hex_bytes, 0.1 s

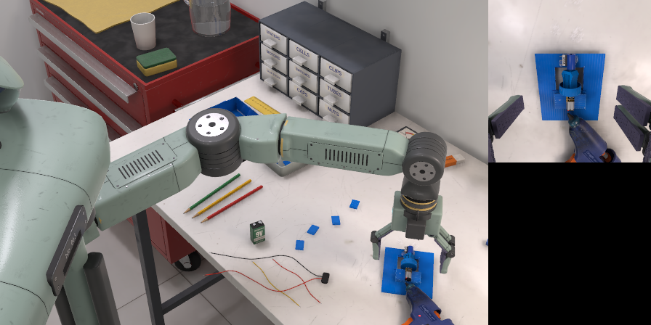R 275 1018 951, 0 100 1, 98 0 -22, 111. Camera 1061, -2 63 78, 100 4 0

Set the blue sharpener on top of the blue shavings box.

7FD80081D8087FD80018C
